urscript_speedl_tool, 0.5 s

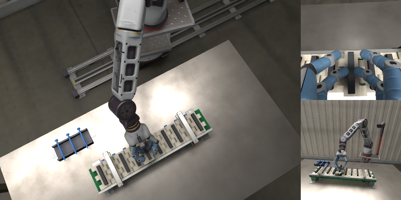R -17 965 67, 32 77 -55, -87 2 -49, 35, tips 18 -26 147, 18 26 146, -18 13 143, -18 -12 143. Base. Camera 1091, 0 96 28, 100 0 0

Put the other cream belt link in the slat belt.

speedl(in_tool([-0.007, -0.003, 0.013, -0.01, -0.01, -0.01]), a=5)
rq_move(184)
set_thumb([0.000, 0.000, 0.000])
set_index([0.000, 0.000, 0.000])
set_middle([0.000, 0.000, 0.000])
set_ring([0.000, 0.000, 0.000])
set_base([0.000, 0.000, 0.000])
